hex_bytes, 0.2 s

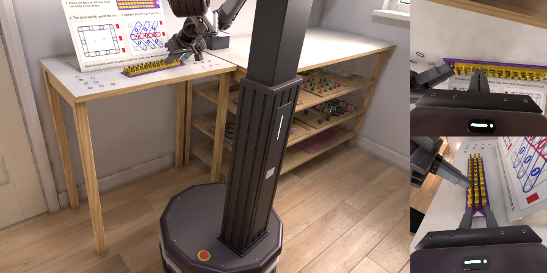R -85 397 1327, -58 57 -58, -71 -1 71, 27. L -120 378 1246, -47 74 48, -71 0 -70, 1. Base. Camera 1216, 3 51 86, 100 -7 0

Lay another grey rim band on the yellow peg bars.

800800800800800800C128007FB802800800800F54800800800
